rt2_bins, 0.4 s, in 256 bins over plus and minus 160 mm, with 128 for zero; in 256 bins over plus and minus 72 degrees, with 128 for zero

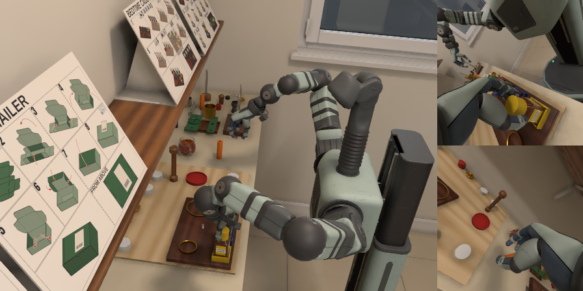R 401 -276 181, 0 1 -100, 99 -13 0, 15, tips 13 20 104, 13 58 105, 5 37 62, -8 34 55. L 392 182 118, 0 -1 -100, 28 96 -1, 46, tips 13 -10 104, 20 -69 106, 5 -69 105, -9 -34 54. Base. Camera 321 1165 977, 9 -86 -51, -99 -14 6

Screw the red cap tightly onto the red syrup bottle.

0 130 128 130 128 128 128 207 128 128 128 128 128 128 128 128 128 128 128 128 129 127 130 128 128 128 104 128 129 128 128 127 128 128 127 128 128 128 128 128 128 128
